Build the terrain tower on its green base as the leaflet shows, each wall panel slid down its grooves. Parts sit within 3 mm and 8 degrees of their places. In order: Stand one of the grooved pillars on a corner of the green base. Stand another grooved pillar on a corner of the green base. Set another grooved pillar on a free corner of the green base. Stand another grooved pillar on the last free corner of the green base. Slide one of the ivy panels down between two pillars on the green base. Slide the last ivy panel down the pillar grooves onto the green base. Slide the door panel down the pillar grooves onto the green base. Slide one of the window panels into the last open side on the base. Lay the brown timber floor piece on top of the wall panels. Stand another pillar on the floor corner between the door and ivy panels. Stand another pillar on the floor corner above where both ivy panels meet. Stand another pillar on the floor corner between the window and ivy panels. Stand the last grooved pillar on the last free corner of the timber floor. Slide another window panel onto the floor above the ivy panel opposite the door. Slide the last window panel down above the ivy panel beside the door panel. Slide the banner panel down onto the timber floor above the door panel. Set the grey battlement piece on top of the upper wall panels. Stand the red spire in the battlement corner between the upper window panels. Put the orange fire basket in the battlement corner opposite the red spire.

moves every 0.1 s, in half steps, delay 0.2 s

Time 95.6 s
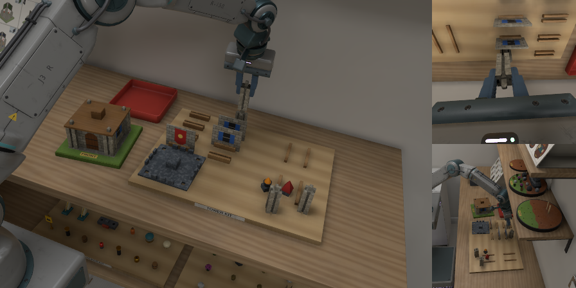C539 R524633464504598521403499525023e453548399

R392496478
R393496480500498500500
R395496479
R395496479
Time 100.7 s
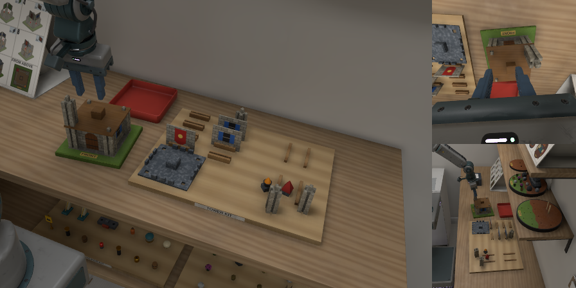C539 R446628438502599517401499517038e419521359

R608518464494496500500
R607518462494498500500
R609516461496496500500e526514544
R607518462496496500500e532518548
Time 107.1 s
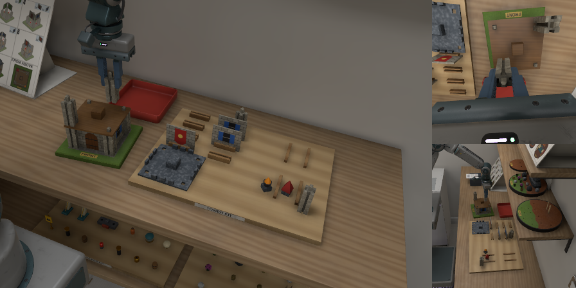C539 R442630461500600500402500518023e409532389

R453534527
R479532513
R496518501
R502506499
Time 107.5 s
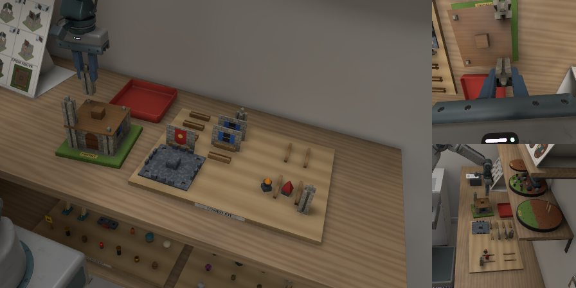C539 R429635468500600499402500519023e405536394

R500500500
R500500500
hold
R500504500
R500510500
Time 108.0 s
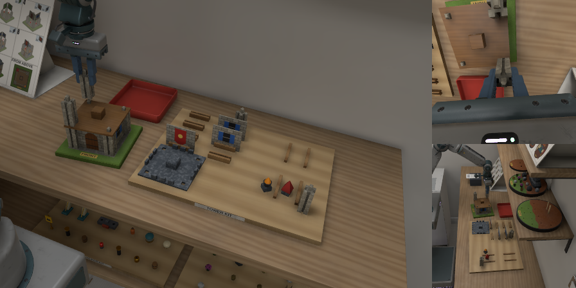C539 R429637468500600500402500519023e405536394

R500512500
R499512498501500502500
R499510498
R502510499
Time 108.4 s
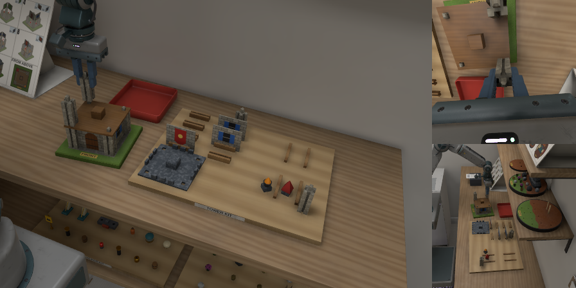C539 R429639468499600500402499519023e405537395

R500512500
R500510500
R500506500
hold
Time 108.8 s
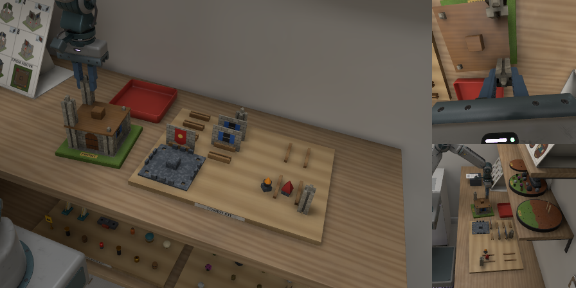C539 R429642468499600500402499519023e405537396

R500502500
hold
hold
R500502500500500500510
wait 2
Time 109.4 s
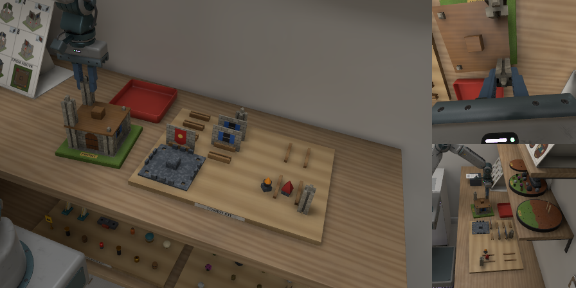C539 R429642468499600500402499519033e405538396

hold
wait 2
R500486500500500500505
R502468499
R504442499
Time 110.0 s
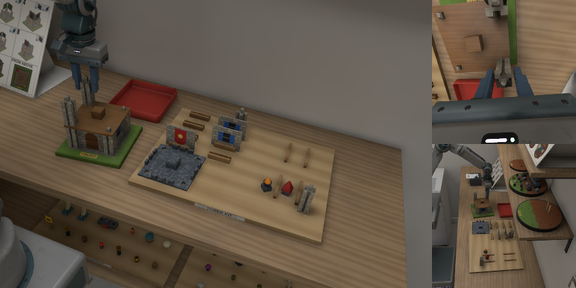C539 R429642468499600500402499519034e405537396

R510428494
R536440482500502500500
R565462470500504500500e518484476
R589488458500504500500
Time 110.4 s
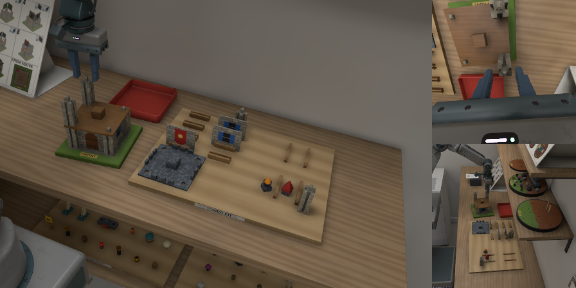C539 R432629467499600500402499519038e407533390

R598506455500504500500
R603514451500506500500
R603514451
R601514451499504498500
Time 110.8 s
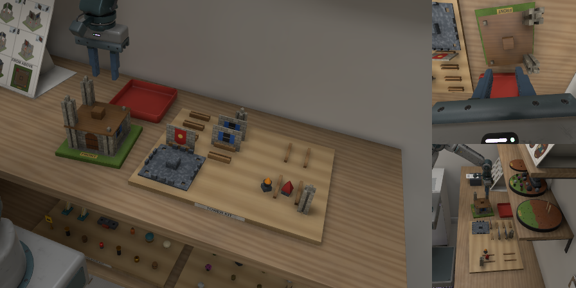C539 R448628459499600500403499522038e413531387

R601516451499506498500
R602516453500506500500
R604514452500506500500e539510512
R603514451e541512516
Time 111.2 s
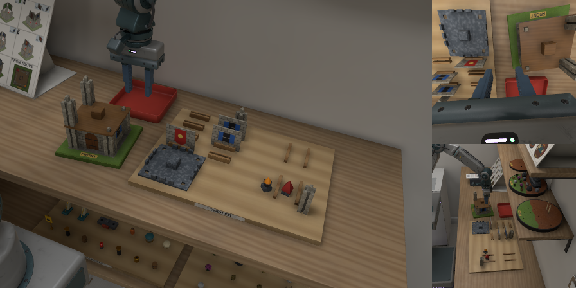C539 R470631448499600500403499526038e422532388

R601514451499504498500
R601514451499506498500
R604514452500506500500
R602514453500506500500
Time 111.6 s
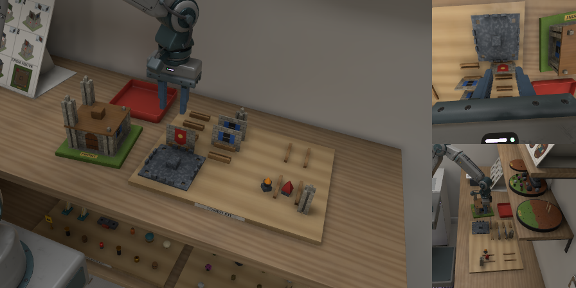C539 R491634438499600500404499529038e431534391

R601514451
R601514451500504500500
R601514451500506500500e563534512
R604514452499506498500
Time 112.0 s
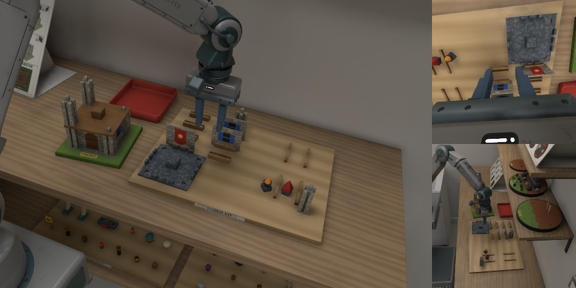C539 R515638427499600501406499533038e445539392

R602514453499506498500
R601514451
R601514451500504500500
R602514453500506500500
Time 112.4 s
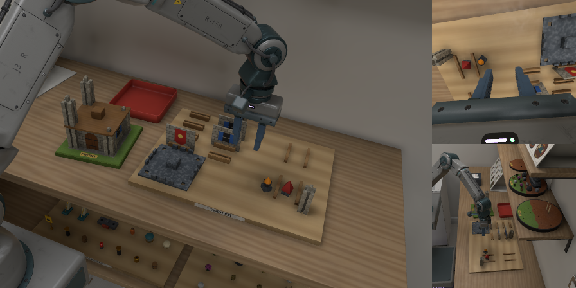C539 R534640418499600500407499537038e459548393

R600516454500506500500
R594524456499504498500
R583532461501504497500e567560489
R556536473
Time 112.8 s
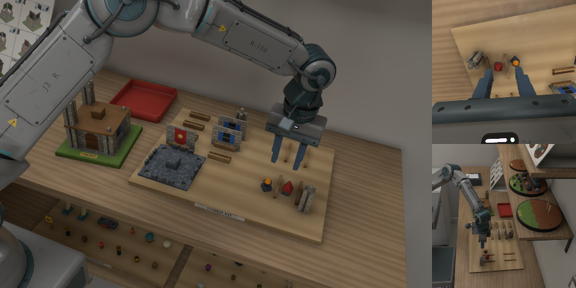C539 R555644408498600500408498540038e476559390

R527532487
R507518497
hold
hold
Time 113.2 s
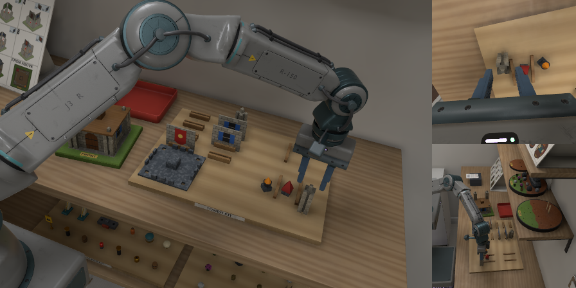C539 R565651403499600501409499541038e482566389

hold
R500514500
R502528499500502500500
R502536499
R500534500
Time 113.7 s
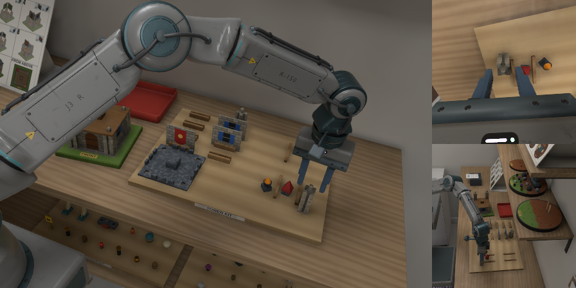C539 R565653403499600501409499541038e483567389

R498528501
R500520500
hold
hold
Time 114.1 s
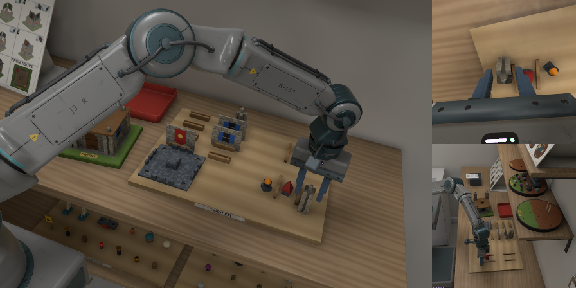C539 R566659403499600501409499542038e484569390

R500500500
hold
R500500500498500501462
hold
R498500501500500500500
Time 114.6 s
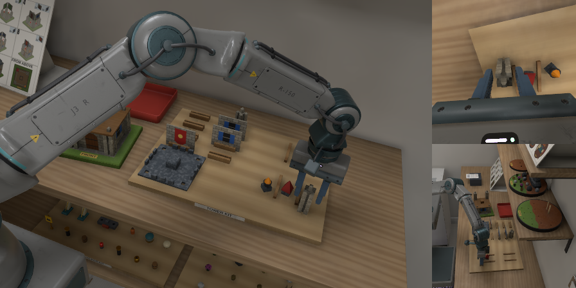C539 R566660403499600501409499542038e484570390

hold
hold
R500500500
hold
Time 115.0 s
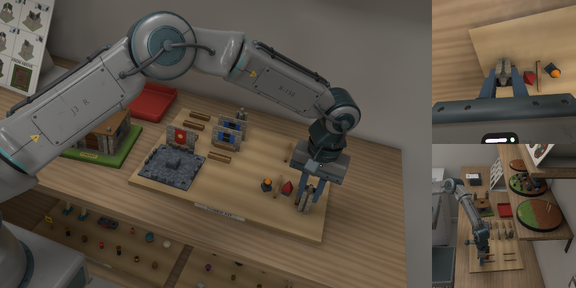C539 R565660403499600501409499542023e484570390

R500494500
R500482500
R500456500
R496434501
R478428511500498500500
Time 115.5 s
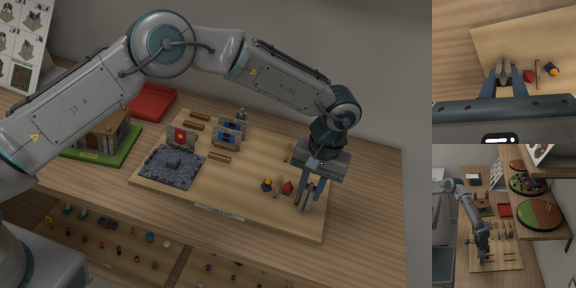C539 R566656403499600501409499542023e484568390

R455436522
R427454538500496500500
R409474547500494500500e426446525
R400486552500494500500
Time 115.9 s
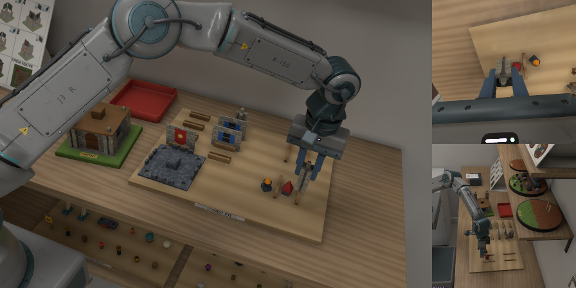C539 R555642409500600501408499540023e475558390

R399492555500494500500
R398492553498494501500
R398492553499494503500
R399492555501494502500
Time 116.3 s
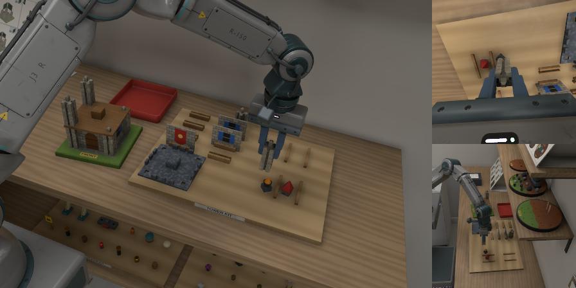C539 R536641419500600500407500536023e458548394

R399492555501492502500
R398492553500492500500e432474503
R398492553500494500500e432476503
R398492553500494500500
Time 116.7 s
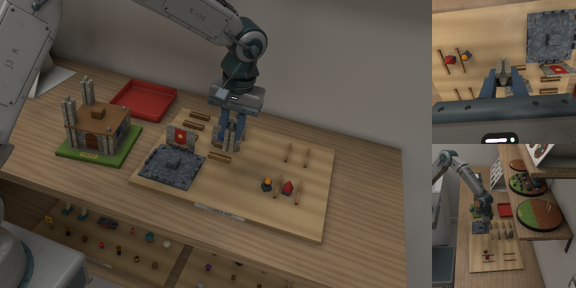C539 R512639432500600500405499531023e444541395

R399492555500494500500
R399492555501494502500
R399492555501494502500
R398492553500494500500
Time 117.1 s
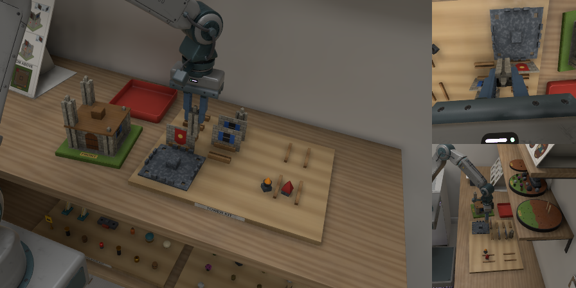C539 R494637442500600500404500527023e432537394

R398492553500494500500
R397492554500492500500e449498503
R398492553501492502500
R402496552501494502500
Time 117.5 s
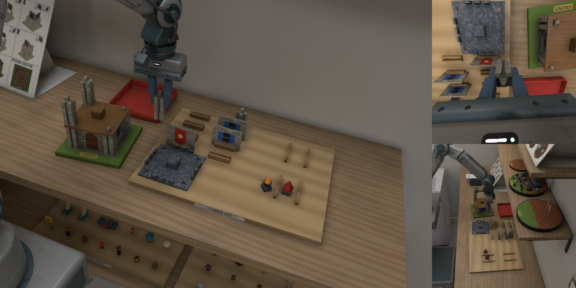C539 R472636453500600500403500523023e422535394

R411500548500496500500
R437508536500496500500
R461512522
R486510508
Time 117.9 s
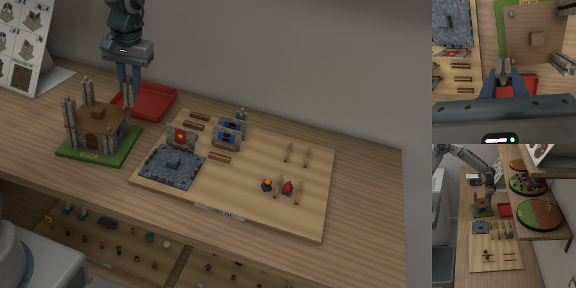C539 R453636463500600500402500519023e414536395

R496504501
R500500500
hold
hold
hold
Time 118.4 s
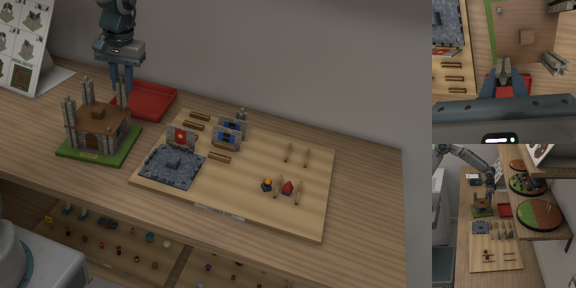C539 R452637464499600500402499519023e414537396

R500502500
R500506500
R500510500497498499500
R502512499
R500512500
R499512498
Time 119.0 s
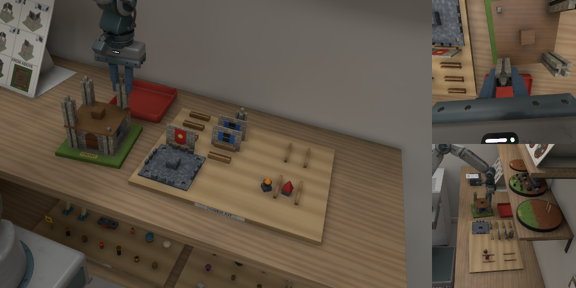C539 R452639464500600499402500518023e414538397

R499512498
R502512499
R503508501
R500504500
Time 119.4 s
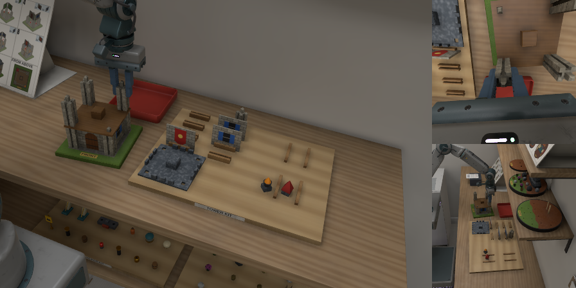C539 R452641464500600499402500518023e414538398

hold
hold
hold
R500502500500500500510
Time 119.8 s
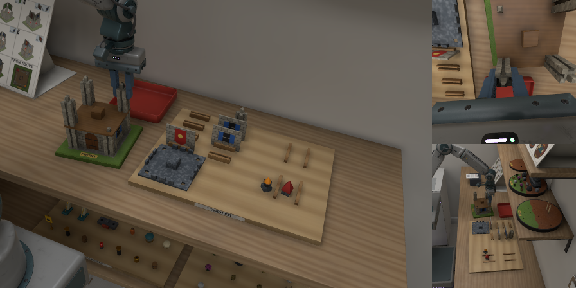C539 R452642464500600499402500518023e414538398

hold
hold
hold
hold
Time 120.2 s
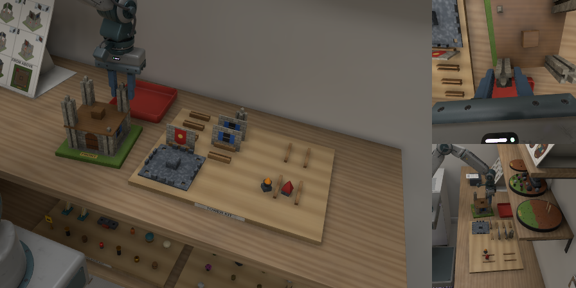C539 R452642464500600499402500518033e414538399

hold
R500484500
R500466500
R502440499
R508426499500502500500
R532436505500510500500e504494490
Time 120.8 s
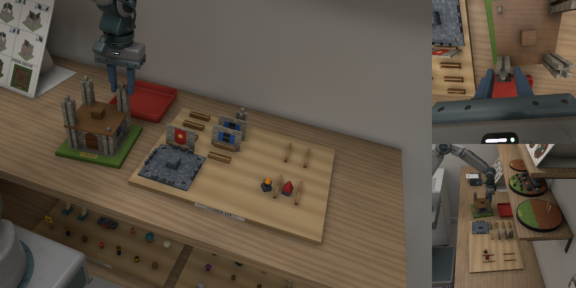C539 R452636464500600499402500518033e414536396

R561464506500520500500e514510514
R587496513500528500500
R604516513500532500500
R611526514500534500500
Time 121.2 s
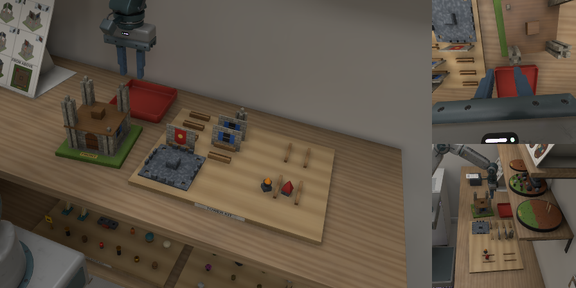C539 R463627465500600499405500530033e417537397

R611528514500534500500
R611528514500534500500
R610528512500534500500
R611530514502534499500
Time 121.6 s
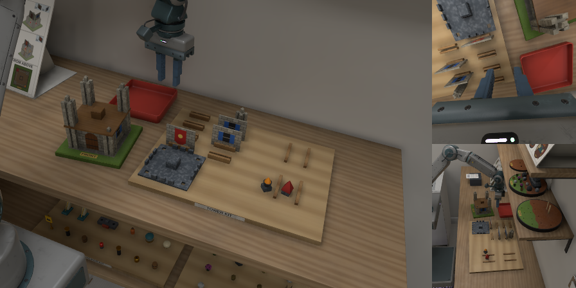C539 R487633468499600499415500553033e429547407

R609530515502534499500
R609528515502534499500
R609530515502534499500
R605532514502532499500
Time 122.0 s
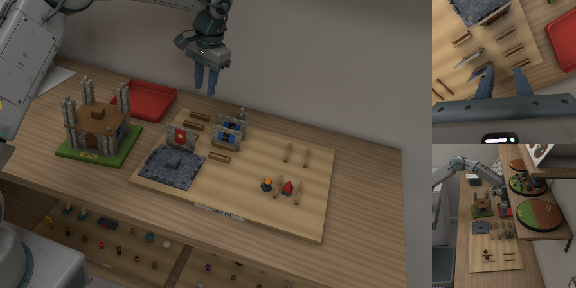C539 R510639471499600499431500572033e445561415

R595534512500528500500
R568530508500520500500
R539526506502512499500
R513512506
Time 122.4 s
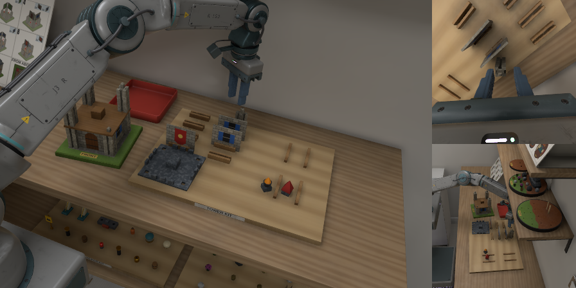C539 R529646473498600499447500585033e463579416

hold
R500498500
hold
R500502500500500500497
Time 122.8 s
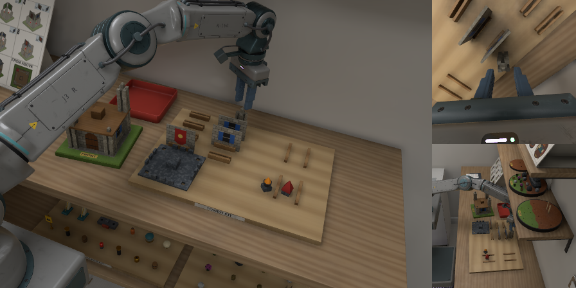C539 R531647473499600500448499586033e465582416

R500512500
R501522497
R501534497
R500540500e494516511
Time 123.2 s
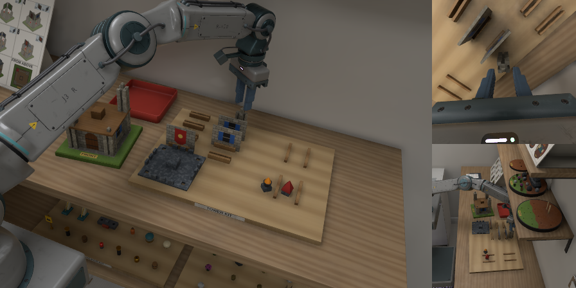C539 R531650473499600500448499586030e465582416

R500540500
R500532500
R500524500
R500518500
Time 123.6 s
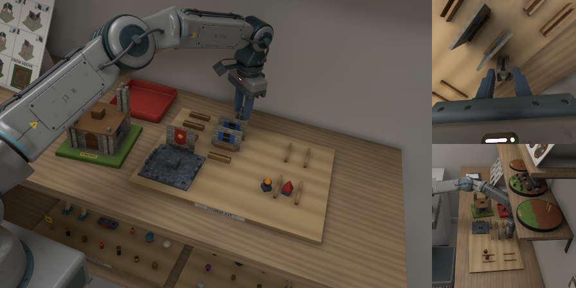C539 R531657473499600500448499586030e464585418

hold
R500502500
hold
hold
